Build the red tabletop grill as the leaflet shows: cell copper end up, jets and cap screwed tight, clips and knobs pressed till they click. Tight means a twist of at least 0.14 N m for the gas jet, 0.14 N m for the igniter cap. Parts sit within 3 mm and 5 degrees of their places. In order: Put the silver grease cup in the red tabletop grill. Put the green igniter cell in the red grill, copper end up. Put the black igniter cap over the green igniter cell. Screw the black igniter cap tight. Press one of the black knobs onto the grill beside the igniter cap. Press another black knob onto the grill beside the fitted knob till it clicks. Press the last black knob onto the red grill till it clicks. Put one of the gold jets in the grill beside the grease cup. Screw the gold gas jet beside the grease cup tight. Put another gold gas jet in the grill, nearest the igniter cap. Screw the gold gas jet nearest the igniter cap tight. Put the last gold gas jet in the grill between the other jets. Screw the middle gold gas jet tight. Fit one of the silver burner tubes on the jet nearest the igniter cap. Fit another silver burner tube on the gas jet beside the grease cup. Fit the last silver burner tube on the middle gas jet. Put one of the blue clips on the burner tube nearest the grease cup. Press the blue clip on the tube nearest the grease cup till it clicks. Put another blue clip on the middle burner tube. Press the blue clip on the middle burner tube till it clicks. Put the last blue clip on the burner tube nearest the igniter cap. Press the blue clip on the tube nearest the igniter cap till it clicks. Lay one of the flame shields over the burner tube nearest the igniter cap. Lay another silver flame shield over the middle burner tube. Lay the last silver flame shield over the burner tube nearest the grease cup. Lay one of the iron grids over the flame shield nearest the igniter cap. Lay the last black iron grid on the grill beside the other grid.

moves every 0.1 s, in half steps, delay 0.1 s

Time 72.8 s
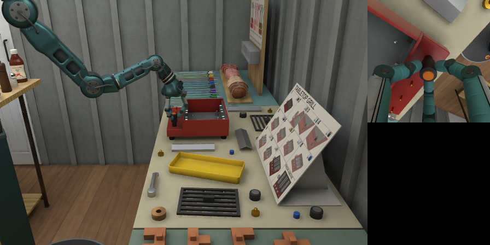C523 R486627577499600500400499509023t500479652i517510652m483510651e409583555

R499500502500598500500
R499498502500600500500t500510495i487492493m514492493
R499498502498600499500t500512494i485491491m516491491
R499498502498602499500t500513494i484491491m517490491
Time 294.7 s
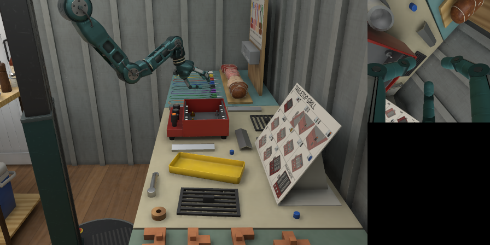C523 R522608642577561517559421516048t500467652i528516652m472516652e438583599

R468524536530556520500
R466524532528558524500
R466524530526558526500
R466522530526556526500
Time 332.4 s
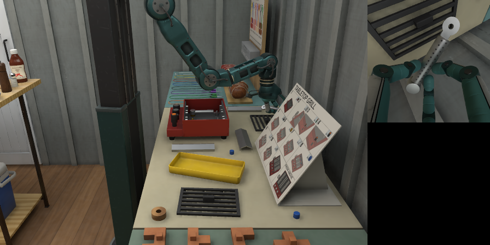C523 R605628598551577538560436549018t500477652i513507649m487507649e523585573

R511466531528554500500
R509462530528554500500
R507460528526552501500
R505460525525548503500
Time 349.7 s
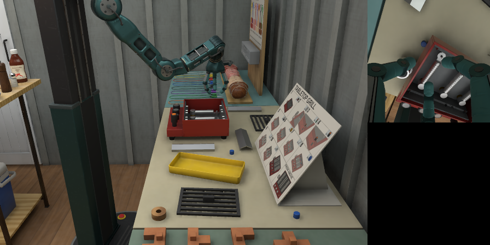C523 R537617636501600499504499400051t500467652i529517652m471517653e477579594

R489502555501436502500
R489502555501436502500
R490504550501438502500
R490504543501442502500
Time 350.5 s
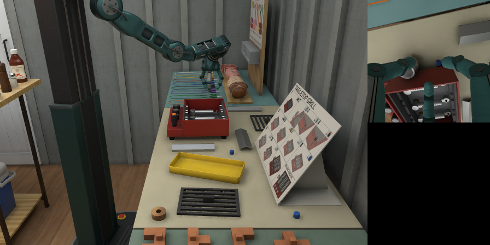C523 R533621653500600500575500434051t500467652i529517652m471517653e488562609

R502526499
hold
hold
hold
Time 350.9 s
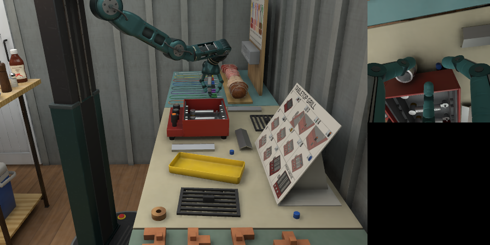C523 R533625653500600500575500434051t500467652i529517652m471517653e489561609

R503490512500484493500t500498500i502501500m498501500
R508482526502468484500t500492500i507504500m494504500
R512476535503456479500t500487500i511506500m489506500
R513480537502450477500t500484500i514508500m486508500
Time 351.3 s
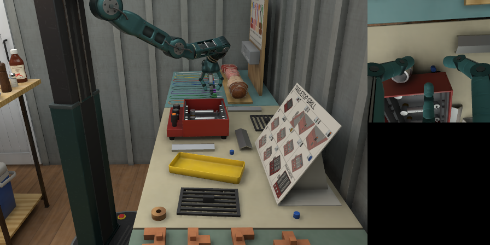C523 R535622657509600502586493449064t500459652i535520653m465520653e489559613

R516486535502446474500t500483500i516509500m484509499
R516494530502444474500t500482500i516509500m484509499
R516502523504442473500t500482500i516510500m483510500
R515508519505442475500t500482500i516509500m484510500
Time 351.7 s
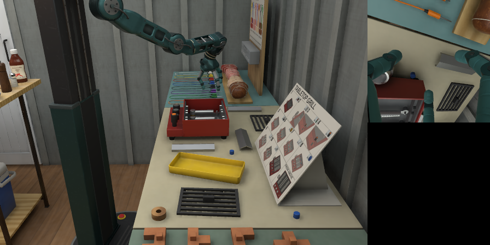C523 R538620663523597509596479482102t500440653i551529653m449529653e488556617

R515512512504442478500t500483500i516509500m484509500
R514508510503442479500t500486500i514508499m486508499
R512508507503440479500t500491500
R508506504501440480500t500495500
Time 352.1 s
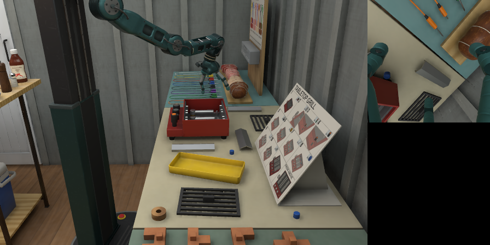C523 R542622667532591526589462526148t500418653i571541652m428542652e486558617

R507502500499440481500i502501500
R506498501499440481500
R505498497498440482500
R502496496498440482500
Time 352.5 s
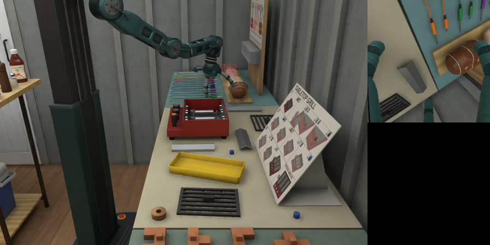C523 R543622667530588538567452557148t500415653i573542652m427542652e484561617

R502494496496444483500
R499496496496448486500
R502494496497454488500
R502496496496462491500
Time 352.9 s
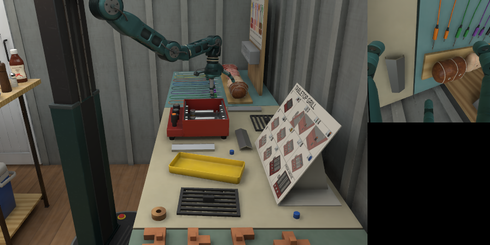C523 R543621666522586546534449579148t500415653i573542652m427542652e483564615

R501496497498478494500
hold
hold
hold
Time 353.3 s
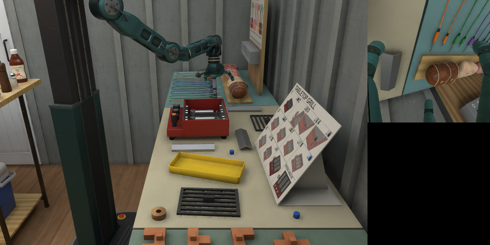C523 R543620666519585548521448583148t500415653i573542652m427542652e482565614

B500500501
B502500511
B506500528
R499502503 B510500545
R500502504 B511501551
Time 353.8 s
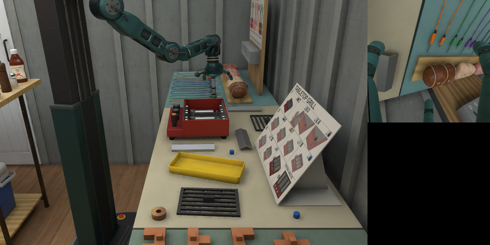C523 R540620672517585549517448584148t500415653i573542652m427542652e482565619

B510500546
B507500529
hold
R499498494
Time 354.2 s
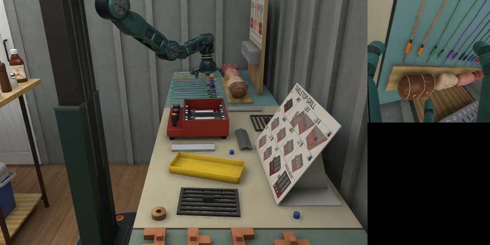C523 R533621686511586551508448585148t500416653i573542652m427542652e481565625

hold
hold
hold
hold
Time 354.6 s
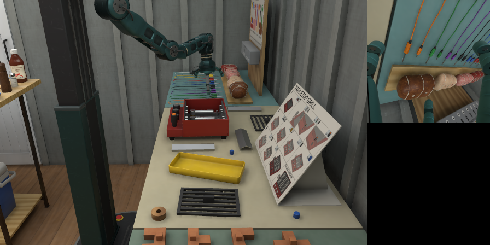C523 R533620685511585551508448585148t500415653i573542652m427542652e481565625

hold
hold
R501498493500484496500
R505500487498466492500
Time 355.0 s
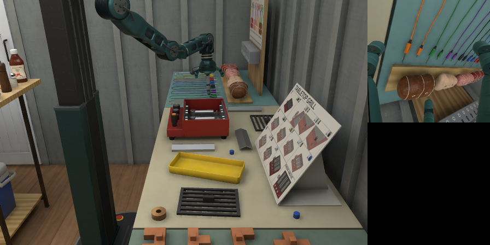C523 R533620685511585551507448585148t500415653i573542652m427542652e481565624

R509500481497450488500
R511500475496442486500
R510498473497440484500
R508498474495438485500
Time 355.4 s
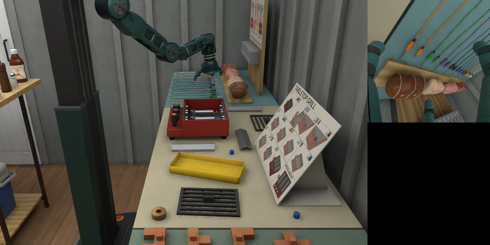C523 R534620682501586551477450584148t500415653i573542652m427542652e481567622

R507496472494438483500
R507496472492438484500
R507496472492438482500
R510494473491438480500
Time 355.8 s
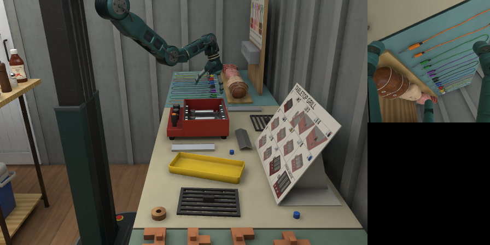C523 R536620675488589544433460562148t500415653i573542652m427542652e481570618

R509494472488438479500
R510494473486440480500
R509494476485440478500
R509496476485440478500
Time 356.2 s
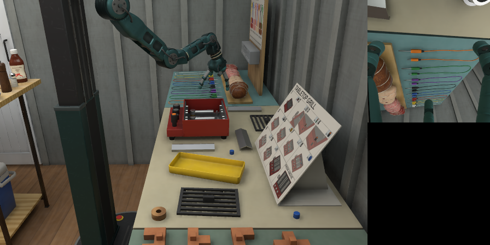C523 R537619670485594532409474533148t500415653i573542652m427542652e480572616

R509496476483440477500
R509498476483442477500
R506508480483442477500
R502524481483446477500
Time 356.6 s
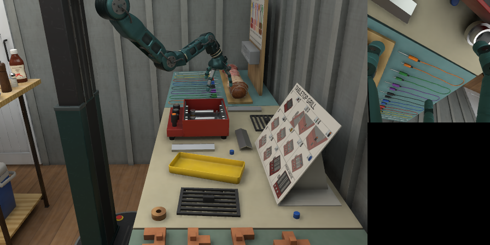C523 R540618665490598514401491493148t500415653i573542652m427542652e478575614

R501552488488462484500
R500578496496480491500
R501586497498492496500
R501578497
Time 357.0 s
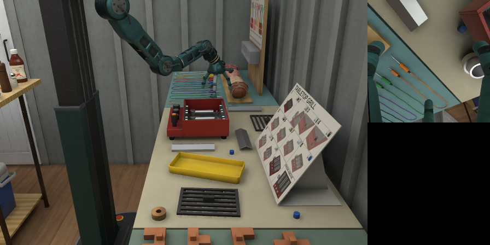C523 R540628662499600504406501466148t500416653i573542652m427542652e474579611

R500562500
R500546500
R500524500
hold
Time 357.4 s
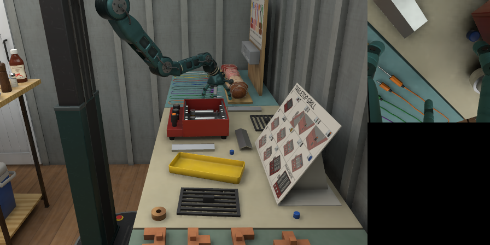C523 R540642662500600504407501464148t500416653i573542652m427542652e473580611

hold
hold
R499508494
R499514487
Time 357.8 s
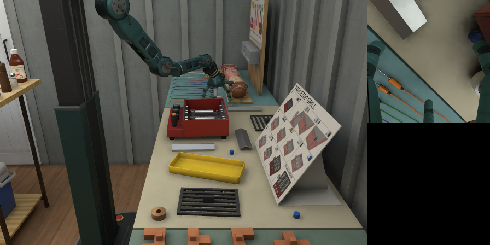C523 R540643661500600504406502465148t500416653i573542652m427542652e473580611

R499516487
R499512494502500499500
R499510498
R499508498
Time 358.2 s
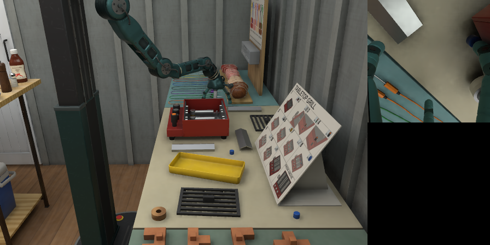C523 R540646659501600505406502465148t500416653i573542652m427542652e472581609

R503504501
R505502502
R508502503
R508502503
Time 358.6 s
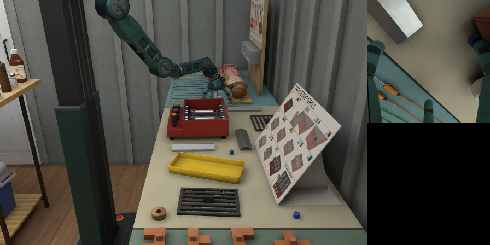C523 R541646660500600504406502465148t500416653i574543652m427542652e473581610

R509502505i498499501
R509500505
hold
Ri497498501
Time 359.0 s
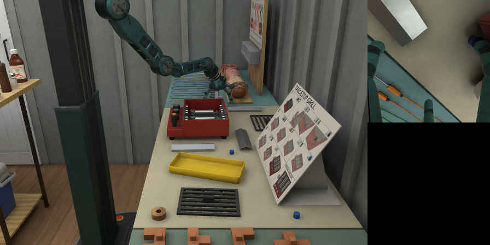C523 R542646660500600504406502465148t500415653i574543652m427542652e475579611

hold
R500502500i497498501
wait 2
R503502501
R506502504
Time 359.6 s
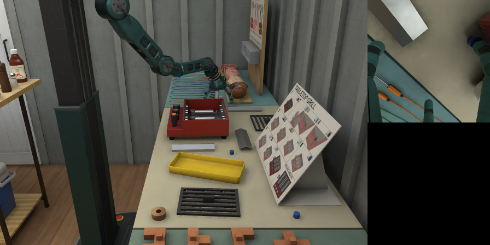C523 R542646660500600504406502465148t500415653i573542652m427542652e475579611

R506502504
R506502504i497498502
R508502503
R508500503
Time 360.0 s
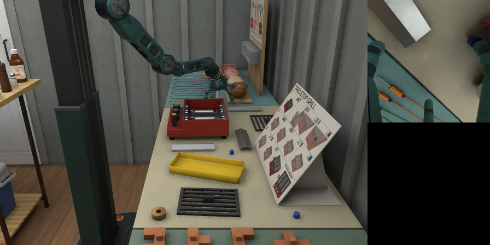C523 R543646661500600504406502465148t500415653i574543652m427542652e476578612

R505498502
R503494501
R505494496
R507496490i499499500
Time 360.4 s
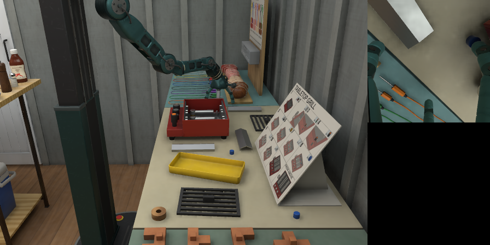C523 R544646661500600504406502465148t500415653i571541654m427542652e477577612

R505498491i501501499
Ri502501499
hold
hold
R499506503
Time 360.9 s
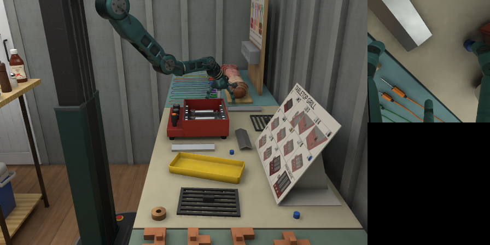C523 R545645660500600505406502465148t500416653i572542653m427542652e477577611

R499510503499500503500
R500506504501500502500
R501502506
R501500511504500500500
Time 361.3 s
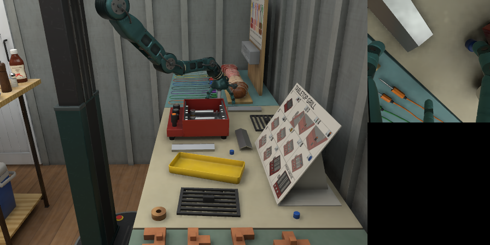C523 R545646661500600504406501465148t500416653i573542652m427542652e478576612

R500498515506500499500
R499498518506500499500
R499498518506500499500
R500498520506500499500
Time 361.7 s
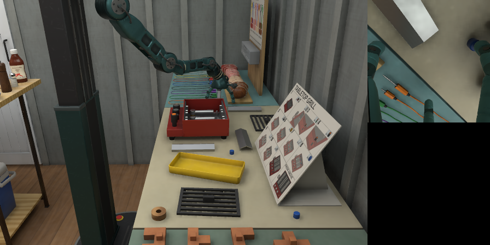C523 R545646664500600508407503465148t500416653i575543652m427542652e478575613

R502498519i497498501
R502500519
R501502517503500501500i496498502
R500500513
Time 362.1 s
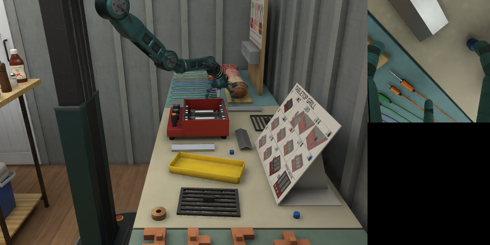C523 R545645668500600509407503465148t500416653i574543652m427542652e479573616

R501500511
R501496506i496498502
R499490503
hold
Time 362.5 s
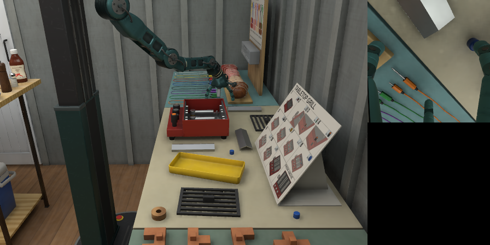C523 R545645669499599510406503465148t500415653i573542653m427542652e480572617

Ri501500500
Ri502501499
hold
Rt500503500i499499499m503498501
R500496500t500508500i493496500m508495501
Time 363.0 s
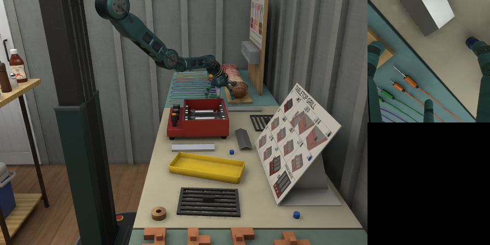C523 R545644670500599511406503465148t500416653i572542653m427542652e479573616

R500494500500502500500t500512499i491495499m511494500
R501492497500504500500t500510500i491495500m510494500
R500492496500506500500t500508499i491495499m509495499
R499492494498506501500t500506500i490494500m510494500
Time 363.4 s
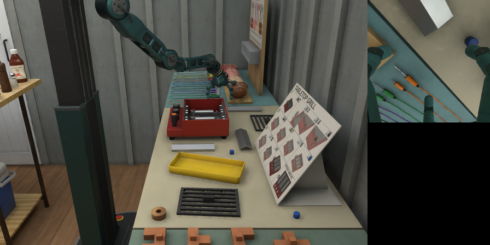C523 R545642669500599511406503467124t500429653i561535653m440535653e479573616

R497492495498508501500t500505500i490494500m510494500
R499490494499508498500t500506500i490494500m511494500
R498492492498510501500t500507500i490494500m510494500
R498494492498512501500t500508500i490494500m510494500
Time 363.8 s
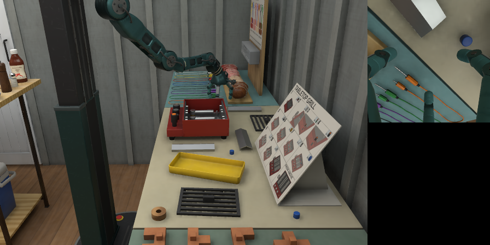C523 R545641668501600510404503472103t500436652i550529653m451528652e478574615

R498492490498514501500t500509500i490494500m510494500
R497494488498514501500t500509500i490494500m510494500
R499492489498514501500t500509500i490494500m510494500
R499492487498514501500t500509500i490494500m510494500
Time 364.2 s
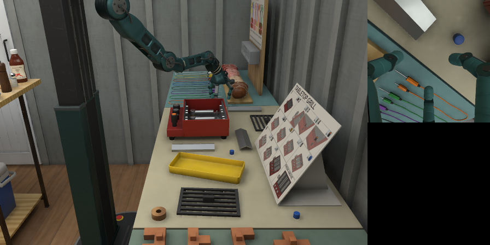C523 R545640666501600509402502482077t500447652i538522653m463521653e477575615

R499494487498516501500t500512500i489494500m511494500
R498498486498516501500t500512500i489494500m511494500
R499498487498518501500t500512500i489494500m510494500
R498500486496518502500t500512500i495497500m505497500
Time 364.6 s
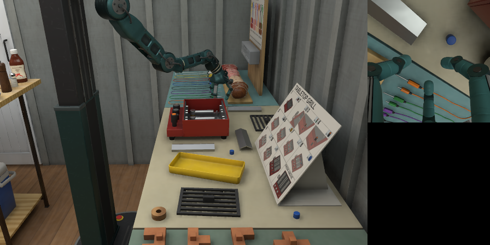C523 R544638663501600508400502493049t500461653i526515653m475514653e476576615

R498500486496518502500t500512500i495497500m504498500
R496500486498518501500t500509500i499499500m501499500
R496500486498518501500t500502499i493496498m506496498
R498500486498518501500t500502500i499499500m501500500
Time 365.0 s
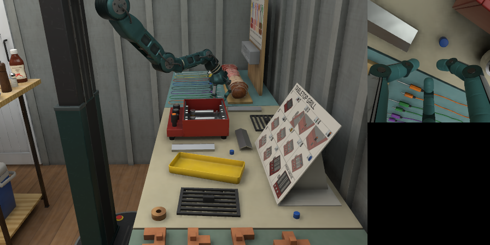C523 R544638660501600506400501506032t500474653i521512653m480512653e476576615

R498500486496518502500i498499499m501499499
R498500486496518502500t500505499i496498498m504498498
R498500486498518501500t500503500i501501500m499501500
R498500486498518501500t500502499i498499499m502499499
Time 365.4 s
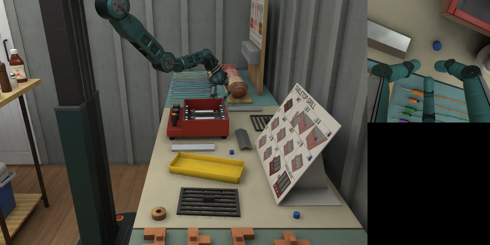C523 R543638657501600504402500521024t500477652i516509651m484509651e476576615

R498500486498518501500t500500501i503502502m497502502
R499500487496516502500
R499500487496516502500
R497500488498516501500i501501500
